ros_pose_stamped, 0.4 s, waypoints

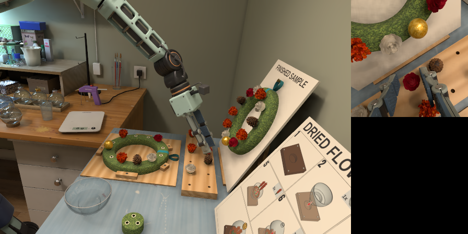R 733 -6 37, 42 -36 -83, -65 -76 0, 40. Camera 415 -603 410, 30 87 -40, 95 -29 7
pose: {position: {x: 0.7330, y: -0.0060, z: 0.0374}, orientation: {x: 0.898, y: -0.332, z: 0.270, w: 0.100}}
gripper: {position: 0.0396}

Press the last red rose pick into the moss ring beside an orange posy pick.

pose: {position: {x: 0.7330, y: -0.0060, z: 0.0294}, orientation: {x: 0.898, y: -0.332, z: 0.271, w: 0.099}}
